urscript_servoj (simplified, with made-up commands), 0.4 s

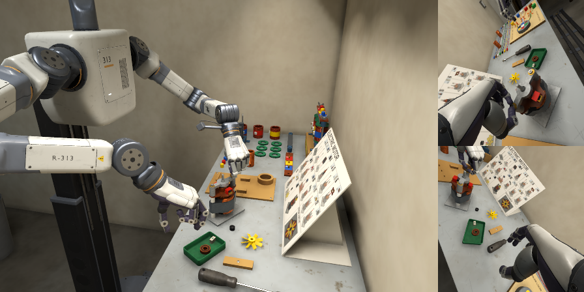R joints 40 82 -63 123 60 -41 19, 440 -305 195, -2 -2 -100, 87 50 -3, 54, tips 15 12 124, 24 82 126, 6 81 126, -10 40 66, -21 39 59. L joints 38 36 -57 105 53 -60 -11, 494 64 135, 6 4 -100, -44 90 1, 0, tips 18 -35 106, 19 -56 108, 6 -43 66, -10 -40 59, -21 -40 53. Torso joints 905. Base. Camera 668 -846 644, -22 89 -39, 97 24 -1
right: servoj([0.7067, 1.4234, -1.0980, 2.1521, 1.0540, -0.7241, 0.3256])
right: rq_move(111)
right: set_thumb([0.015, 0.012, 0.124])
right: set_index([0.024, 0.082, 0.126])
right: set_middle([0.006, 0.081, 0.126])
right: set_ring([-0.010, 0.040, 0.066])
right: set_little([-0.021, 0.039, 0.059])
left: servoj([0.6609, 0.6221, -0.9976, 1.8405, 0.9214, -1.0502, -0.1928])
left: rq_move(255)
left: set_thumb([0.018, -0.035, 0.106])
left: set_index([0.019, -0.056, 0.108])
left: set_middle([0.006, -0.043, 0.066])
left: set_ring([-0.010, -0.040, 0.059])
left: set_little([-0.021, -0.040, 0.053])
set_torso([0.905])
set_base([0.000, 0.000, 0.0000])

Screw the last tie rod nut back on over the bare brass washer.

right: servoj([0.7071, 1.4238, -1.0974, 2.1567, 1.0497, -0.7270, 0.3311])
right: set_thumb([0.015, 0.013, 0.124])
right: set_middle([0.006, 0.082, 0.126])
left: servoj([0.7973, 0.5963, -1.0662, 1.6394, 1.4099, -1.1289, -0.9197])
left: rq_move(254)
left: set_thumb([0.018, -0.038, 0.105])
left: set_index([0.019, -0.053, 0.106])
left: set_middle([0.006, -0.044, 0.064])
left: set_ring([-0.010, -0.041, 0.058])
left: set_little([-0.022, -0.041, 0.051])
set_base([0.000, 0.000, 0.0003])
